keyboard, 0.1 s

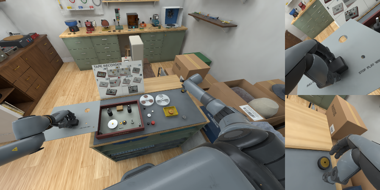R 404 635 634, -1 100 -1, 38 1 92, 50, tips 17 13 124, 27 80 125, 6 81 125, -13 40 66. L -428 539 252, 0 100 -1, 19 -1 -98, 29, tips 17 -24 123, 26 -69 125, 6 -69 124, -15 -69 121. Base. Head -19 49. Camera 693, 0 75 66, 100 0 0

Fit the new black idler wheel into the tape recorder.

R> d1 w1 L> x15
